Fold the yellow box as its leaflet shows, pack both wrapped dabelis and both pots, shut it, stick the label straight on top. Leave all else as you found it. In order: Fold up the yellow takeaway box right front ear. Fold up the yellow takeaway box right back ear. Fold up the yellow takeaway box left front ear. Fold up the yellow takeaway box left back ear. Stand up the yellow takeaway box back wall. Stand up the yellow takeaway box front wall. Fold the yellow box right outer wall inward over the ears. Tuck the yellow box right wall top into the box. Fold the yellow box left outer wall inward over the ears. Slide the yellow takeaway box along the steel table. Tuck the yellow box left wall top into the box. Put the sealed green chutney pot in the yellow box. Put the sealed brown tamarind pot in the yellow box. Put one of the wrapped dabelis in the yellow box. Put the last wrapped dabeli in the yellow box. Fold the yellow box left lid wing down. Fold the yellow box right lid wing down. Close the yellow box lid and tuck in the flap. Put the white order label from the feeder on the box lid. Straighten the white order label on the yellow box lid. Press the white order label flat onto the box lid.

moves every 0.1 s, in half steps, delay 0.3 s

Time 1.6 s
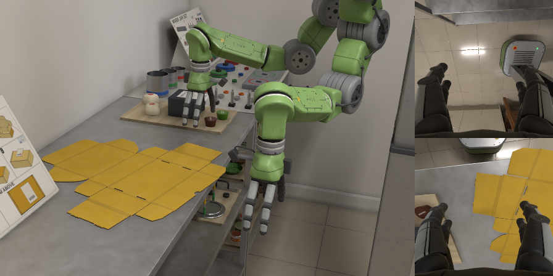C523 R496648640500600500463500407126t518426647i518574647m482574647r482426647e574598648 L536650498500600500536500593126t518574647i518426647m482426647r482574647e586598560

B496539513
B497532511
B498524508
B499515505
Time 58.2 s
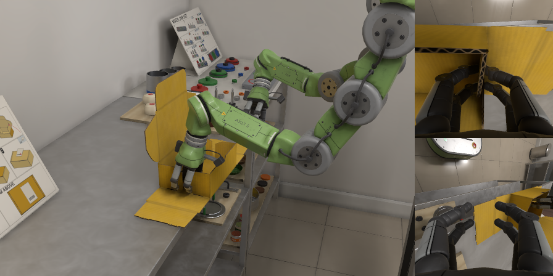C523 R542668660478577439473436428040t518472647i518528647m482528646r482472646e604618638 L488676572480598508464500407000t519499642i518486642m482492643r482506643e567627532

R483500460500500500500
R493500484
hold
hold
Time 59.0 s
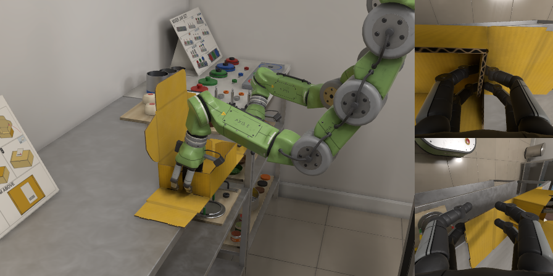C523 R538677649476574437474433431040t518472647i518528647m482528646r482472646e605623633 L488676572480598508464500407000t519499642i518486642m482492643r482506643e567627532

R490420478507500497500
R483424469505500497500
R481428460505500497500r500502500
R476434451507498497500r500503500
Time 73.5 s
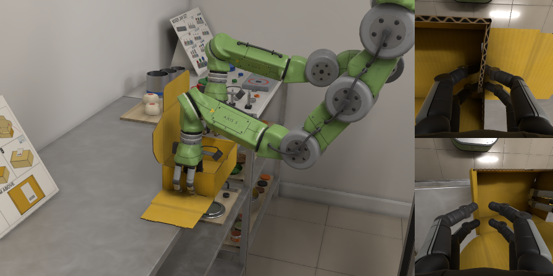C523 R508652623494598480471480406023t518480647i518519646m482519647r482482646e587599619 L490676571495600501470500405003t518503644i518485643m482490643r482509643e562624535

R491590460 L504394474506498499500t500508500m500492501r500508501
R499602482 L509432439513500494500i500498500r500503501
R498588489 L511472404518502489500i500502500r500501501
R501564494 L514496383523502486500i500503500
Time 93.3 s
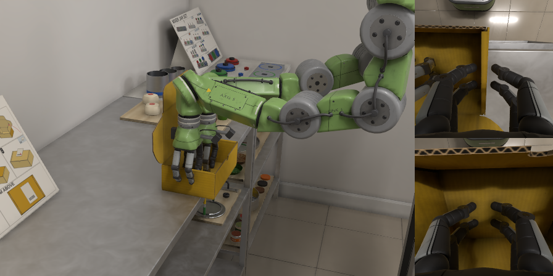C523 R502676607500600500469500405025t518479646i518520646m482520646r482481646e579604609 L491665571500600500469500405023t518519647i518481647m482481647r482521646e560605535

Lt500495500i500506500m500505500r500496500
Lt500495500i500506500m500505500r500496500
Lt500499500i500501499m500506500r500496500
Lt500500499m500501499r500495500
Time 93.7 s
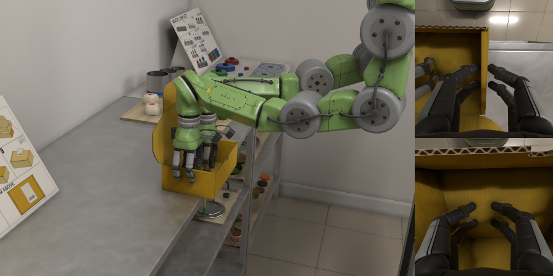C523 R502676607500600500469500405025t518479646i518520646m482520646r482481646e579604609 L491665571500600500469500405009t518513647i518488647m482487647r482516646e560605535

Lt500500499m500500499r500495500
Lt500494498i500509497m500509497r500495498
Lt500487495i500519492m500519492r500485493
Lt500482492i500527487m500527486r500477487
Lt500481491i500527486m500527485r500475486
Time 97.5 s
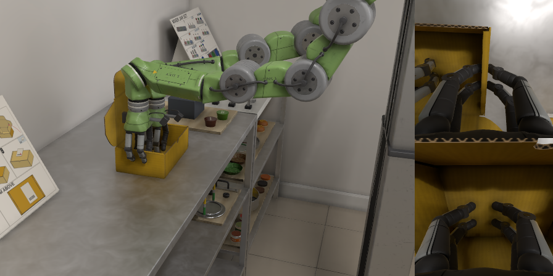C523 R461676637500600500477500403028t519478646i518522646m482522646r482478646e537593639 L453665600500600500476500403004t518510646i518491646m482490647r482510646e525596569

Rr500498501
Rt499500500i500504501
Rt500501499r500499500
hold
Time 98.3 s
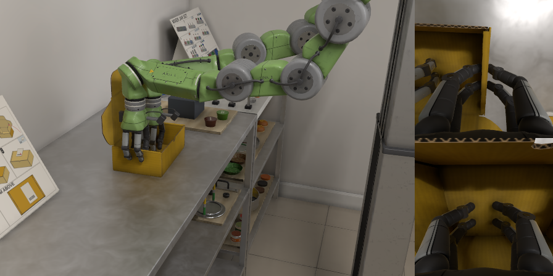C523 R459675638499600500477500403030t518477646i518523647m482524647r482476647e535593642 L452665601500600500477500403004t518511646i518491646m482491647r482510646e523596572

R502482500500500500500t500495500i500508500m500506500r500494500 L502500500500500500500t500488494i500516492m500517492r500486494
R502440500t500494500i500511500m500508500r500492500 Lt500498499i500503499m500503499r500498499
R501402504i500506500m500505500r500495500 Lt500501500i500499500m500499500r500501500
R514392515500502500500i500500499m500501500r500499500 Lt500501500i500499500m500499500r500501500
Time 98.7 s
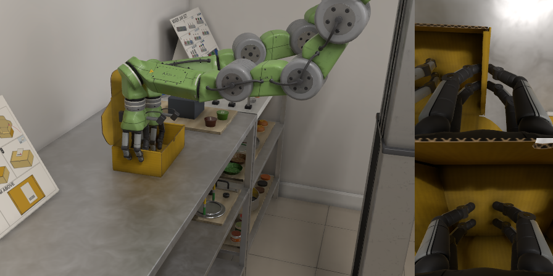C523 R459675638500600500477500403030t518477646i518523647m482524647r482476647e534593642 L452665601500600500477500403004t518511646i518491646m482491647r482510646e523596572

R529406531500504500500i500497500m500499500 L505486497502500500500t500502500i500499500m500498500r500501500
R549440557500508498500 L503454496509502497500t500502500i500498500m500498500r500502500
R565474578500512498500m500499500 L497430491514510498500t500507500i500492500m500492500r500507500
R574490590498512498500 L490430478518524499500t500512500i500486500m500487500r500512500
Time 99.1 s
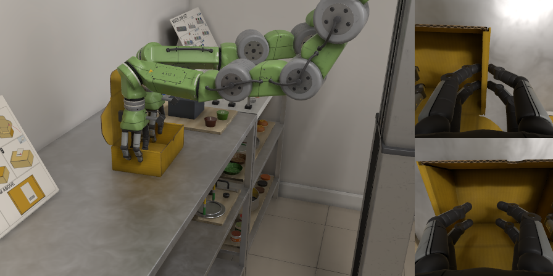C523 R460660639499600500477500403044t518471646i518531647m482530647r482470647e538590643 L451665601500600500477500403008t518513647i518489647m482489647r482512646e523596572

R575494592498512498500 L484448465520540501500m500488500r500511500
R574494590500512498500 L477462459519548505500
R572496590500514498500 L475474459519552507500
R572496590500514498500 L475478459517552507500
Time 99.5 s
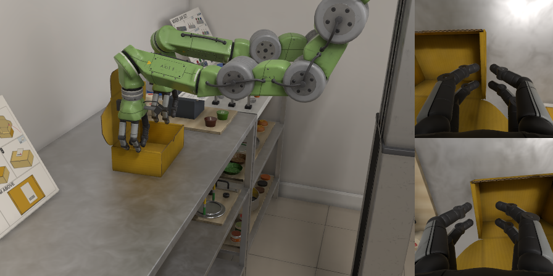C523 R471652653499600500470500405042t518471646i518529647m482529647r482471647e549592649 L451654599501600509469509405023t518520647i518482647m482481647r482519647e523593568

R574494590500512498500 L475478457517552507500
R574494588500512498500 L475476459517552509500
R574494588500512498500 L474476463517550509500
R574496588500512498500 L473476469516550511500
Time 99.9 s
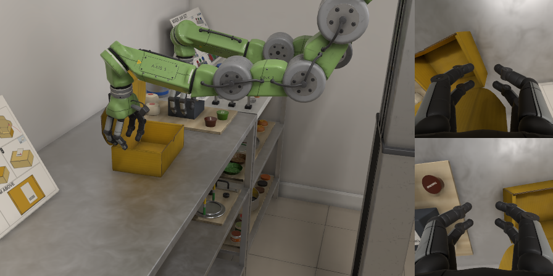C523 R485651672499600500462499408042t518471646i518529647m482529647r482471647e561595655 L445647591503598522437519424036t518526647i518474647m482474647r482526647e520591562

R572496588502512498500 L472474475516552513500
R572494590502514500500 L473474479513552517500
R572494588500514500500 L471470483513550519500
R572494588500512498500 L472470487513550520500
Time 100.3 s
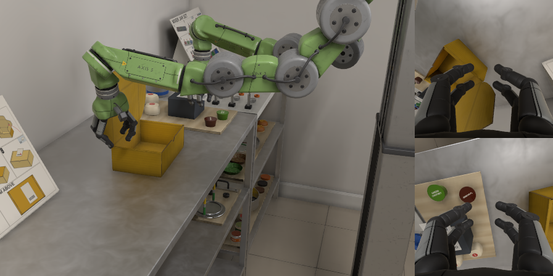C523 R500650690500600499454499411042t518471646i518529647m482529647r482471647e570596659 L440643584506595532413521455036t518526647i518474647m482474647r482526647e513587556

R562496574500510498500 L471470491515550521500
R534498540 L471472493515548521500
L475474494511540518500
R502498498 L487484494506524511500
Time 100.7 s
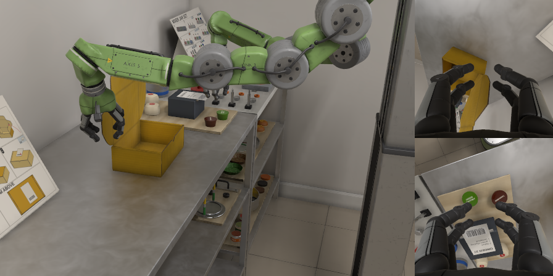C523 R514649709500600499446499416042t518471646i518529647m482529647r482471647e576596664 L433637580508592538401512491036t518526647i518474647m482474647r482526647e506581553

Re496512501 Le492488499
R502498498
hold
hold
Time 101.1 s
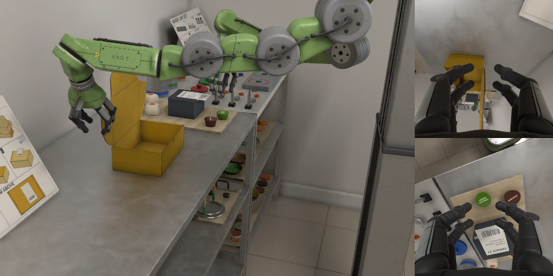C523 R518649714500600499444499417042t518471646i518529647m482529647r482471647e577596666 L428633579509590543402500520036t518526647i518474647m482474647r482526647e500574551

hold
hold
R504498499
R506496499
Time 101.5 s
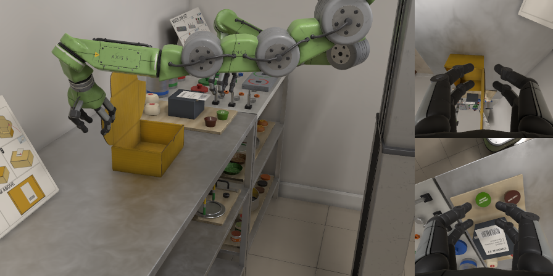C523 R518648714500600500444500417042t518471646i518529647m482529647r482471647e577598666 L428632579509590543402500520036t518526647i518474647m482474647r482526647e500574551

L506498499
hold
hold
hold
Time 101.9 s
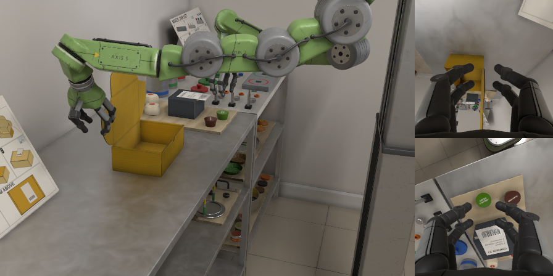C523 R519648714500600500444500417042t518471646i518529647m482529647r482471647e577598666 L428633579509590543402500520036t518526647i518474647m482474647r482526647e500574551

R502526498t500496500i500504500m500503500r500497500
R502552498
R504566501502498500500i500503500
R502562500
R504558499
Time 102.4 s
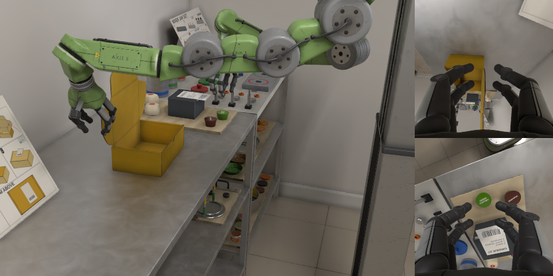C523 R519650714500600500444500417044t518470646i518530647m482530647r482470647e578598666 L428633579509590543402500520036t518526647i518474647m482474647r482526647e500574551

R502548498
R502544498
R502540500
R502526500
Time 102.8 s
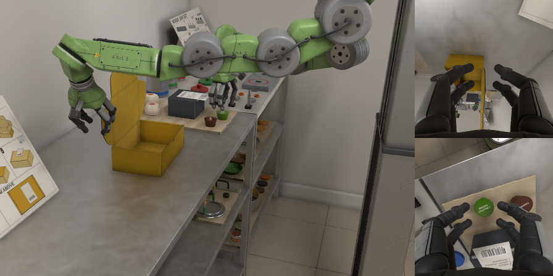C523 R519663714500600500445500417049t518467646i518532647m482532647r482468647e578604665 L428633579509590543402500520036t518526647i518474647m482474647r482526647e500574551

hold
R502500498
hold
Rt500502500i500497500m500497500r500503500
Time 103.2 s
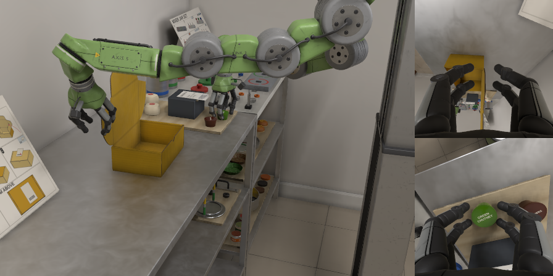C523 R519671715500600500445500417049t518467646i518532647m482532647r482468647e578607665 L428633579509590543402500520036t518526647i518474647m482474647r482526647e500574551

R502500498t500504500i500495500m500495500r500505500
R502502498t500504500i500495500m500495500r500505500
Rt500504500i500495500m500495500r500505500
Rt500504500i500495500m500495500r500505500
Rt500504500i500495500m500495500r500505500
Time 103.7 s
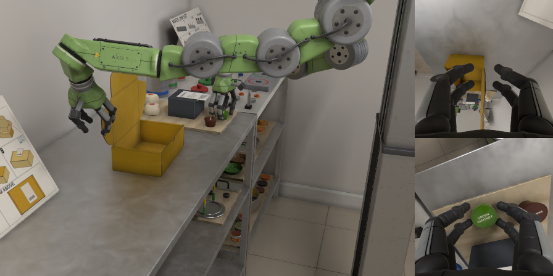C523 R519672714500600500445500417045t518469646i518530647m482530647r482470647e579608665 L428633579509590543402500520036t518526647i518474647m482474647r482526647e500574551

Rt500504500i500495500m500495500r500505500
Rt500504500i500495500m500495500r500505500
R502498500t500504501i500495500m500494500r500501500
Rt501500500i500499499m500498499r500502499
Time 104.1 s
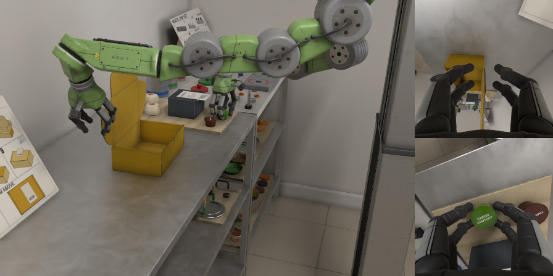C523 R519672714500600500445500417034t518474646i518524647m482524647r482476647e579608665 L428633579509590543402500520036t518526647i518474647m482474647r482526647e500574551

Rt500503499i500494498m500494498r500507498
Rt500507497i500489496m500489496r500513496
R500492498t500509497i500486495m500486495r500516495
R500466498i500487496
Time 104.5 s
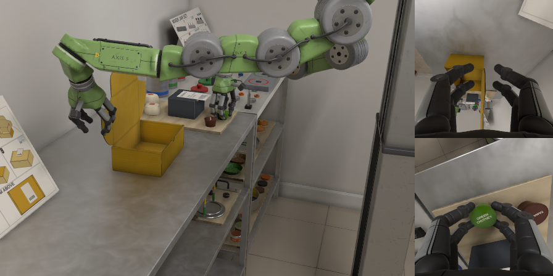C523 R519672714500600500445500417028t518477647i518521647m482521647r482477647e579608665 L428633579509590543402500520036t518526647i518474647m482474647r482526647e500574551

R502436498
R500410498m500488496
R496402489
R480418462498496500500
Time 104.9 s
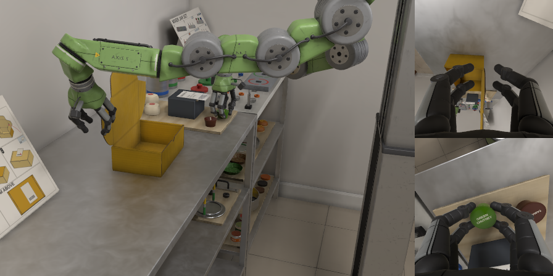C523 R519669714500600500444500417025t519479646i518519646m482519646r482479646e579607665 L428633579509590543402500520036t518526647i518474647m482474647r482526647e500574551

R463446433498492500500
R452474414498490498500
R447490407500490498500
R446498403500492500500
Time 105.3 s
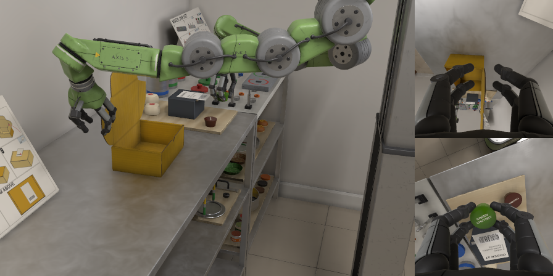C523 R517652711499600500445500416024t519479646i518519646m482519646r482479646e578599664 L428633579509590543402500520036t518526647i518474647m482474647r482526647e500574551

R448500404498492502500
R448500404498490502500
R448500406498490500500
R448500406498490500500
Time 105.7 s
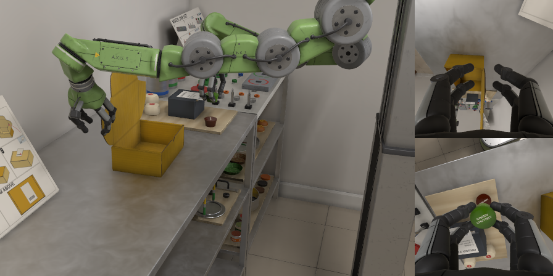C523 R506648692501600501451501413024t519479646i518519646m482519646r482479646e575597658 L428633579509590543402500520036t518526647i518474647m482474647r482526647e500574551

R448500406498490502500
R448500406500490502500
R448498406500490502500
R448498406500490502500
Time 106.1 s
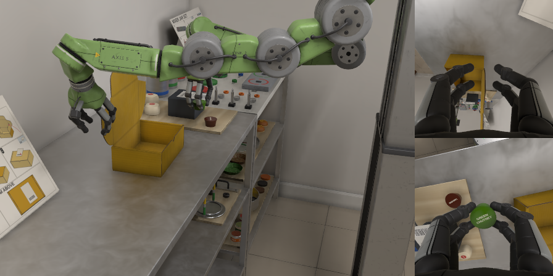C523 R495649673501600500457501410024t519479646i518519646m482519646r482480646e569595654 L428633579509590543402500520036t518526647i518474647m482474647r482526647e500574551

R448498406498490502500
R448500406498490502500
R448498406498490502500
R450500406500490502500
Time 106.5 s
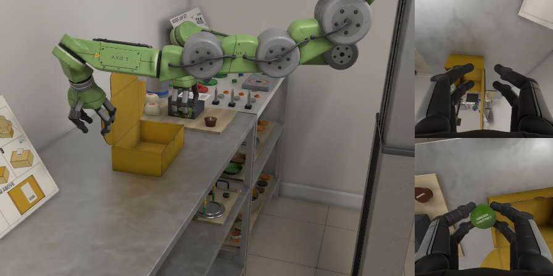C523 R484649653501600501464501407024t519479646i518519646m482519646r482480646e561593648 L428633579509590543402500520036t518526647i518474647m482474647r482526647e500574551

R447498407500490502500
R447498407500490502500
R450498412498492502500
R471498446
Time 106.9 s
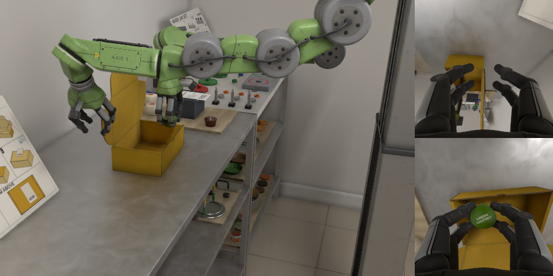C523 R473649632501600500471500404024t519479646i518519646m482519646r482480646e550589640 L428633579509590543402500520036t518526647i518474647m482474647r482526647e500575551

R491498482500498502500
R504498503
Ri501489496m501489496r501514495
Rt499508497i501489496m501489496r501514495e496508501 Le496494499
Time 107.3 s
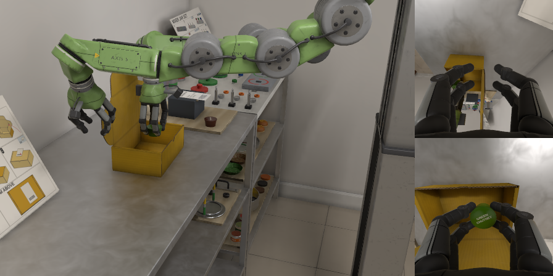C523 R463649615501600500476500403024t519479646i518519646m482519646r482480646e539583632 L428633579509590543402500520036t518526647i518474647m482474647r482526647e500575551

Ri501489496m501489496r501514495
R502522500i501488496m501489496r501513495e492502501 Le498484502
R500560500i501488496m501488496r501513495
R502590502i501488497m501488497r501513496
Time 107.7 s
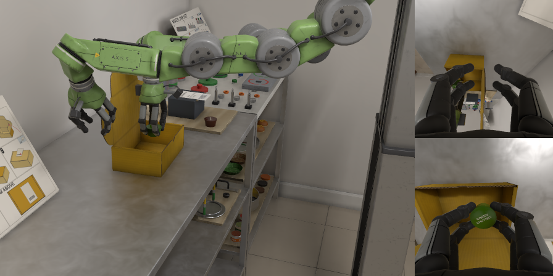C523 R463649615500600500476500403024t519479646i518519646m482519646r482480646e539584632 L428633579509590543402500520036t518526647i518474647m482474647r482526647e500574551

R501596504i501488496m501488496r501513496
R502582502i501488496m501488496r501513496
R504560503i501488496m501488496r501513496
R504534501i501488496m501488496r501513496
